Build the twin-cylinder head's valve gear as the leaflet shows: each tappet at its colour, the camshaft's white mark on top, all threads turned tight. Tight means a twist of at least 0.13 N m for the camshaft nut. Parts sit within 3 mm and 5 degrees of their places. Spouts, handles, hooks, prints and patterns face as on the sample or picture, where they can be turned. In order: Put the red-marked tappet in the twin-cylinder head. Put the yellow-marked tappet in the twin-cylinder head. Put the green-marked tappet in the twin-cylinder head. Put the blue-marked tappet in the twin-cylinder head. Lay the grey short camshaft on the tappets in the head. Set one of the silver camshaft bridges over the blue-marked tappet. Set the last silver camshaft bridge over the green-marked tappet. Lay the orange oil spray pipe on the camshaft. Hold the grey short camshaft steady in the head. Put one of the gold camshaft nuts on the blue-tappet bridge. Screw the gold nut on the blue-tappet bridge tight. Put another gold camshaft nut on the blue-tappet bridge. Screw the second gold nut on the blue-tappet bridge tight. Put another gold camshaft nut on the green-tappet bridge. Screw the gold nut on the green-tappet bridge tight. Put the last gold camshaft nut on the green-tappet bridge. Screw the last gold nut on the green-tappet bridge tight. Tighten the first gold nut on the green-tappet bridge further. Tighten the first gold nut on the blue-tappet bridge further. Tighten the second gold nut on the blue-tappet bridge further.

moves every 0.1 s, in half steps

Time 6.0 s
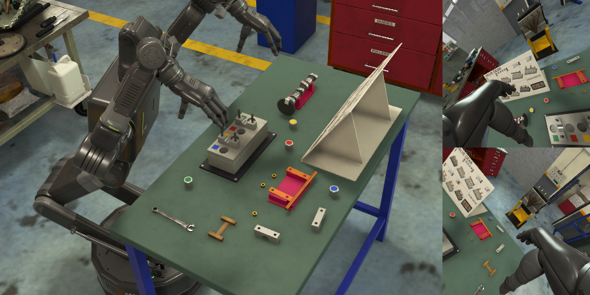C542 R467720530500600500597500476096t515488623i521606624m504606625r487607622l472604602e398729509 L507727618500600500403500523096t515512623i521394624m504394625r487393622l472396602e467715693

R498498504 L498498504
hold
Li501500500r500511501l500502501
Li502500500m501500500r500542494l502524507
Li502500500m502500500r502563467l506554496
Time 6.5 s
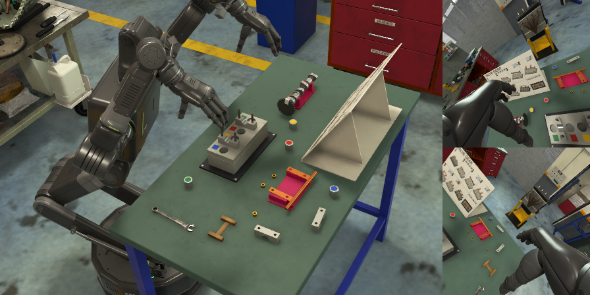C542 R466720530500600500597500476096t515488623i521606624m504606625r487607622l472604602e398729509 L507727618500600500403500523096t515512623i522395624m505394625r487423620l473411608e467715693

Lr503551448l507561468
Ll505539455
Ll501511465
Ll500499484
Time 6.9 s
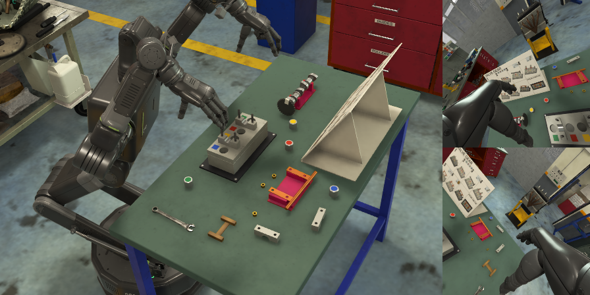C542 R466720530500600500597500476096t515488623i521606624m504606625r487607622l472604602e398729509 L507727618500600500403500523096t515512623i523394624m506394625r490461571l478462564e467715693

Li501502501r500499495l500499494
L500504500500502500500t500494501i501509501m500506500l501500497
L504514498502504500500t500489501i500514501m500512500
L510532495504508498500t500489501i500512500m500512500
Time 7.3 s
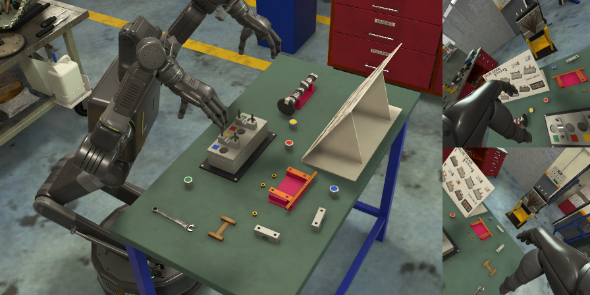C542 R466720530500600500597500476096t515488623i521606624m504606625r487607622l472604602e398729509 L507730618500600501403500525085t515504624i524406626m506402625r490460567l479461560e468716693

L517554489506512497500t500488500i500510500m500512500
L523572486506518497500t500487500i500511500m500512500
L526584482508522497500t500487500i500512500m500512500e530534505
L528592480510522497500t500487500i500511500m500512500e530536503
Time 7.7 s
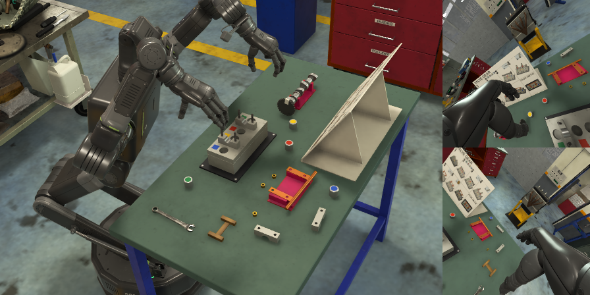C542 R467720530500600500597500476096t515488623i521606624m504606625r487607622l472604602e398729509 L513746614503600507408500538055t515489624i524420626m506417625r490460566l479461560e473722694

R498496502 L528594478510522495500t500495500i500501500m500502500l500500499e532540499
L528594480508522495500t501482498i499508499m500508498r500500497l500500498e532542497
L528592480508524495500t500499500i500502500m500504500r500500499l500499500e528542496
L528592480509524493500t500499500i500502500m500501500
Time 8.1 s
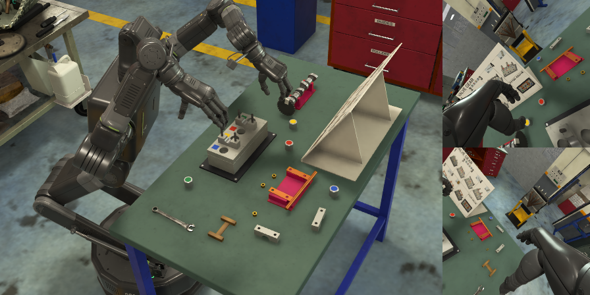C542 R467720530500600500597500476096t515488623i521606624m504606625r487607622l472604602e398729509 L520766610508599514415500553038t515479624i523426625m506425625r490460565l479461559e480731694

L528594480509522493500t501487498i500508499m500508499r500500499l500500499
L528592480509522493500t500501500i500499500m500501500r500500501l500501500
L528592480507524493500i500498500e523542488
L526588482507522493500l500500501
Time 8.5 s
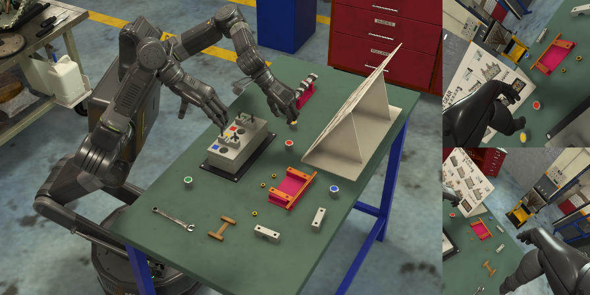C542 R467720530500600500597500476096t515488623i521606624m504606625r487607622l472604602e398729509 L526787605516597518426500567038t515479624i523426625m506426625r490460566l479461559e485740691

L521582484507518493500
L517572487505516494500
L515556491502512496500
L508538497500506496500
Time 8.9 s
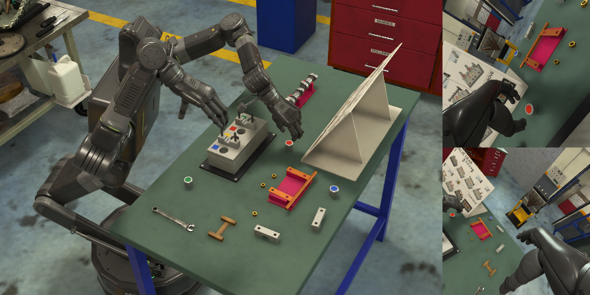C542 R467720530500600500597500476096t515488623i521606624m504606625r487607622l472604602e398729509 L530801602521596520433500574041t515481624i523425625m506425625r490460566l479461560e489748689

L502520500500502498500
L498508502
L498504502
hold
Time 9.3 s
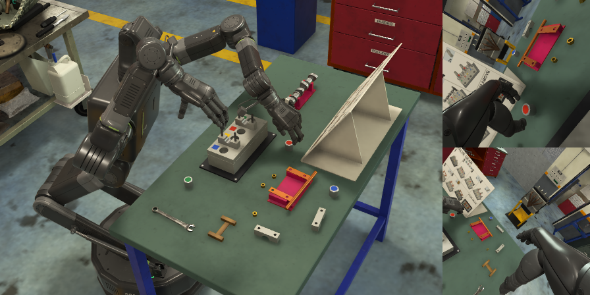C542 R466720530500600500597500476096t515488623i521606624m504606625r487607622l472604602e398729509 L530803602522596520433500574041t515481624i523425625m506425625r490460566l479461560e489750689

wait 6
L498496504
hold
hold
hold
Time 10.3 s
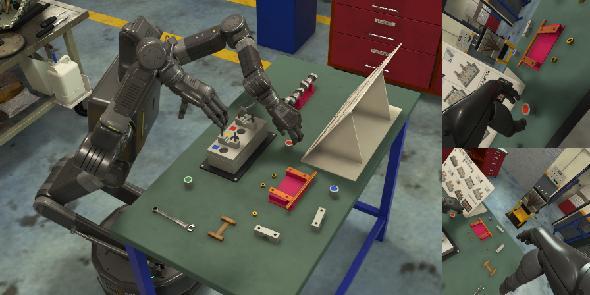C542 R467720530500600500597500476096t515488623i521606624m504606625r487607622l472604602e398729509 L530803602522596520433500574041t515481624i523425625m506425625r490460566l479461560e489750689

L498502504
L498510504
L498518502
L498522502e502506496
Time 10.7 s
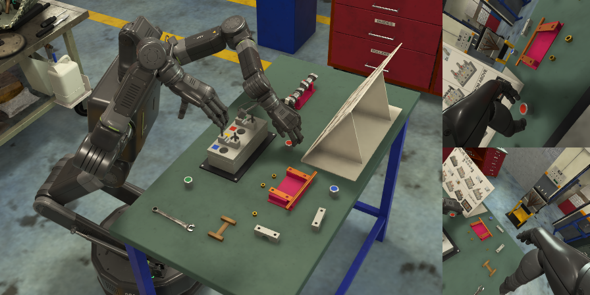C542 R467720530500600500597500476096t515488623i521606624m504606625r487607622l472604602e398729509 L530806602522596520433500574041t515481624i523425625m506425625r490460566l479461560e490751689

L498520502
L498516502
L498512502
L498508502
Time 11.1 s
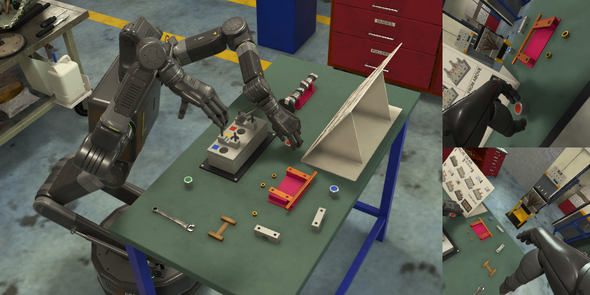C542 R467720530500600500597500476096t515488623i521606624m504606625r487607622l472604602e398729509 L530810602522596520433500574041t515481624i523425625m506425625r490460566l479461560e490752689

hold
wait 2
Lt500495500i500505500m500504500
hold
Li500505500m500504500
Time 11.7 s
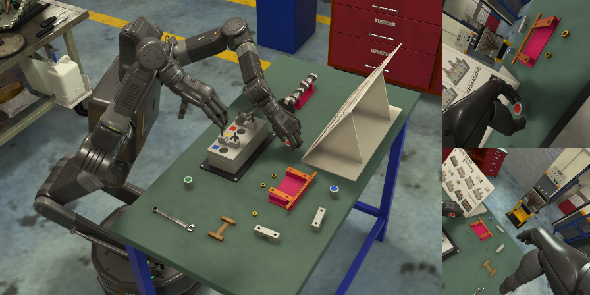C542 R467720530500600500597500476096t515488623i521606624m504606625r487607622l472604602e398729509 L530810602522596520433500574034t515478624i523429625m506428625r490460566l479461560e490753689

Lt500496500i500505500m500504500
Li500505500m500504500
Lt500497500i500505500m500504500
Lt500497500i500505500m501504500
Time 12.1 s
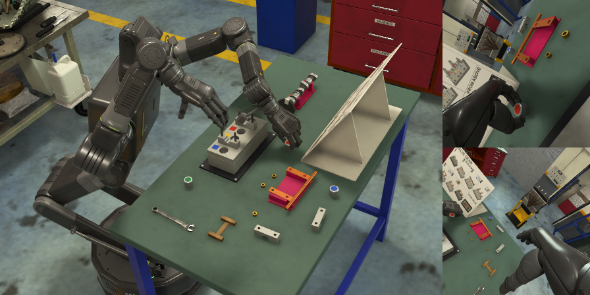C542 R467720530500600500597500476096t515488623i521606624m504606625r487607622l472604602e398729509 L530810602522596520433500574026t515474624i524434626m506433625r490460566l479461560e490753689

Lt500501500i500500499m501504500
Li500499500m500504500
Lt500499500i500501500m500499500
Lt500492499i500504500m500501500r500500499l500500499
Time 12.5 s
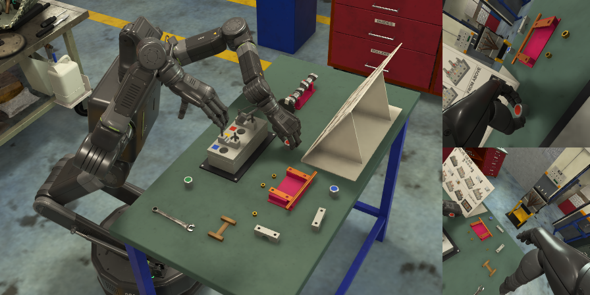C542 R467720530500600500597500476096t515488623i521606624m504606625r487607622l472604602e398729509 L530810602522596520433500574026t515476624i524434626m506436625r490460566l479461560e490753689

Lt501487498i499507499m500503499r500500497l501500497
Lt500493499i499504499m500503499
Lt501493498i499505498m500504498r500500497
Lt501492498i499506498r500500497l501500497
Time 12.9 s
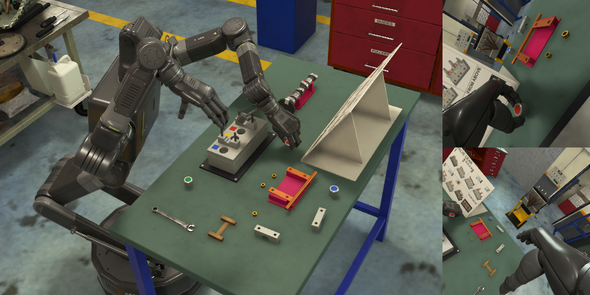C542 R467720530500600500597500476096t515488623i521606624m504606625r487607622l472604602e398729509 L530810602522596520433500574023t515473625i524435626m507436625r490460563l479461557e490753689

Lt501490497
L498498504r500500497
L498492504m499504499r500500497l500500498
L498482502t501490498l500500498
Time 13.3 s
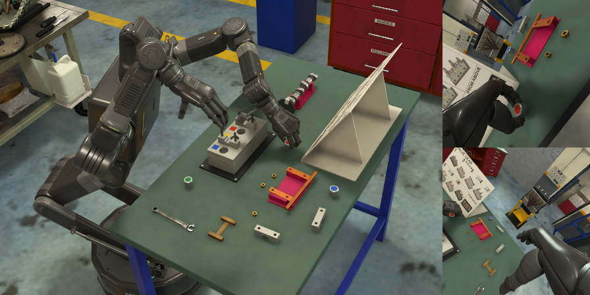C542 R467720530500600500597500476096t515488623i521606624m504606625r487607622l472604602e398729509 L530810602522596520433500574022t515473624i524435625m506436625r491460560l479461554e490753689

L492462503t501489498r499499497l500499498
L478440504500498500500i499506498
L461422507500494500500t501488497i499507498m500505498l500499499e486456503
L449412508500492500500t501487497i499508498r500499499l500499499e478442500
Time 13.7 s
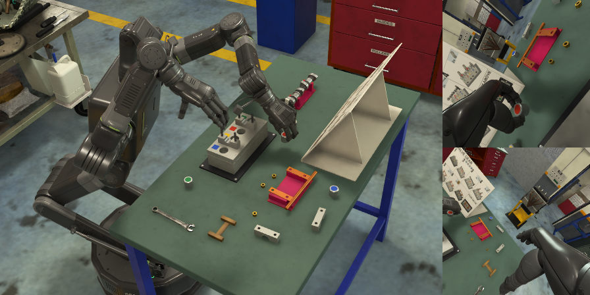C542 R467720530500600500597500476096t515488623i521606624m504606625r487607622l472604602e398729509 L526799603521596520432500573022t515473624i524435625m506436625r490459557l479460552e488747690

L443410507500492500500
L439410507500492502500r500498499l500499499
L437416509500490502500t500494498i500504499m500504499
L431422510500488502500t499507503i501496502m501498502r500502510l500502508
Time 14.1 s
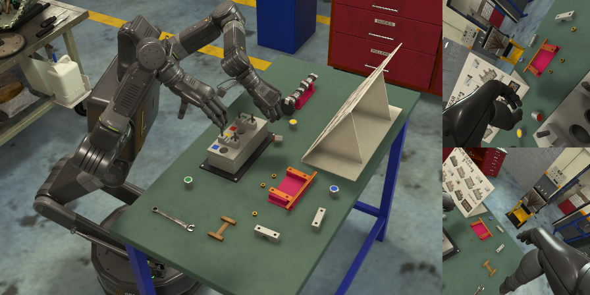C542 R467720530500600500597500476096t515488623i521606624m504606625r487607622l472604602e397728508 L513780604519596521427500568002t516460621i523443623m506442623r490457556l478459551e483735690

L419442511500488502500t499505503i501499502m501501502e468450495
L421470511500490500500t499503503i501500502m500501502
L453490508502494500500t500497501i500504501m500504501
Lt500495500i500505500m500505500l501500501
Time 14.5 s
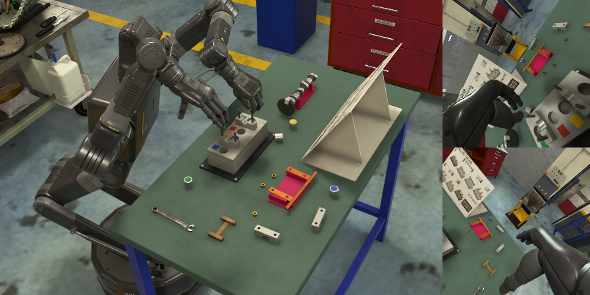C542 R466720530500600500597500476096t515488623i521606624m504606625r487607622l472604602e398729509 L499773606518596522422500563006t515464625i524443626m506443625r490460566l478461559e478728690

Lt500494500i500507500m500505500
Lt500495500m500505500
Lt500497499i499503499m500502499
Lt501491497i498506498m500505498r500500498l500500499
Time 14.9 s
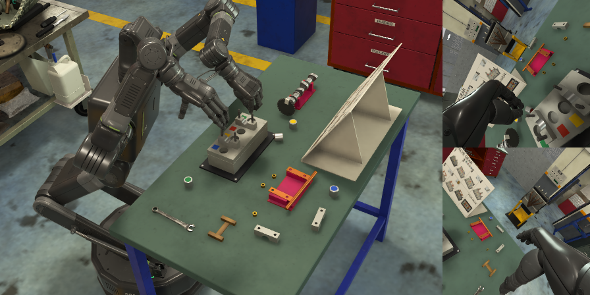C542 R467720530500600500597500476096t515488623i521606624m504606625r487607622l472604602e398729509 L499773606517596523422499563000t515459625i524449626m506448625r490460566l479461559e478728690

L500498504500502500500t500495498i499502499m500501499
L504500504498506502500t500507500i501490502m500491501r500500499
L511504507498512504500t500518500i502480501m501481501r500500501l500500501
L519508512495518506500t501521500i502477501m500479500
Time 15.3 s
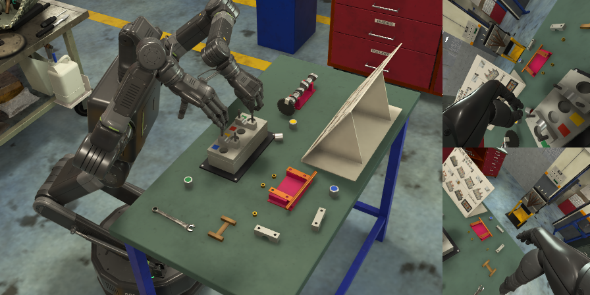C542 R466720530500600500597500476096t515488623i521606624m504606625r487607622l472604602e398729509 L500773606517596521425498566008t515465624i524444627m507440626r490460565l479461559e479729692

L527512514494526505500i500483499
L533514517493532507500i499491498
L535520517495534510500
L535528515495534510500
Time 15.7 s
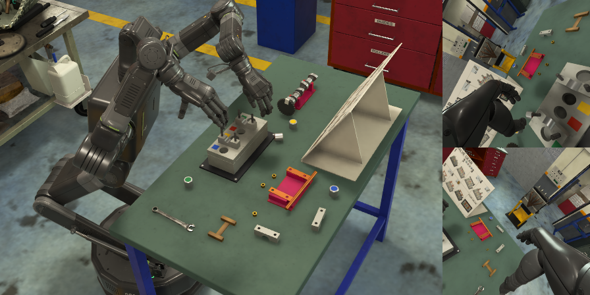C542 R467720530500600500597500476096t515488623i521606624m504606625r487607622l472604602e398729509 L507777609515598514441497581038t515480624i523427625m507426625r490460566l479461560e483738700

L535536515495534512500
L537544517495534512500
L535550517497534510500e514554521
L535552515497534510500e513550511
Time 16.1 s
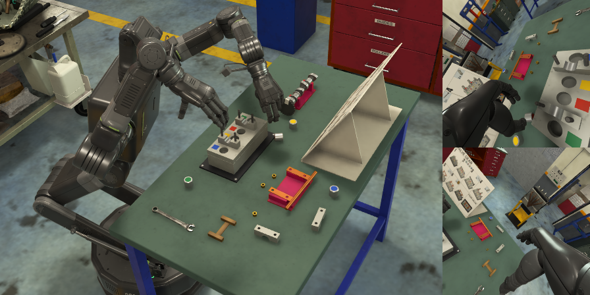C542 R467720530500600500597500476096t515488623i521606624m504606625r487607622l472604602e398729509 L514787611510599508463496593039t515481624i523426625m507426625r490460566l479461560e487750706

L533550513497532510500
L531548513499530510500
L523544512499526508500
L517538510499520506500
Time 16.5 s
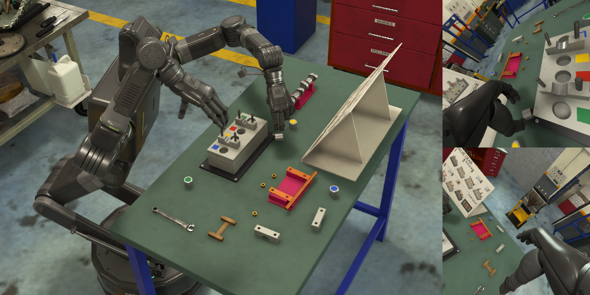C542 R467720530500600500597500476096t515488623i521606624m504606625r487607622l472604602e398729509 L521797613504600506485495599039t515481624i523426625m507426625r490460566l479461560e489760706

L511528507500512502500
L504516502
L498508502
L498504502
